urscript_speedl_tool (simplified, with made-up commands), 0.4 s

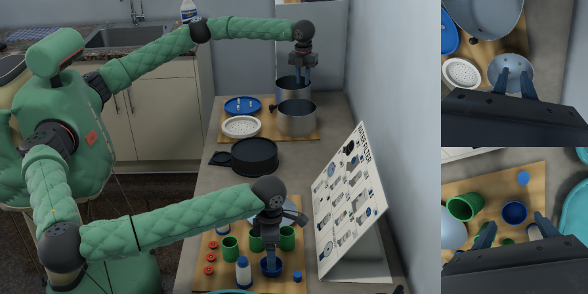R 62 909 887, 0 100 0, -8 0 -100, 80. L 273 784 1711, -1 100 0, 87 0 -50, 26. Base. Camera 984, -4 53 85, 100 8 0

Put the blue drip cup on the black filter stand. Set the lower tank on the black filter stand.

right: speedl(in_tool([0.000, 0.001, 0.000, 0.00, 0.00, 0.00]), a=5)
right: rq_move(70)
left: speedl(in_tool([0.262, -0.031, 0.049, 0.00, 0.02, -0.84]), a=5)
left: rq_move(195)
set_base([0.000, 0.000, 0.000])
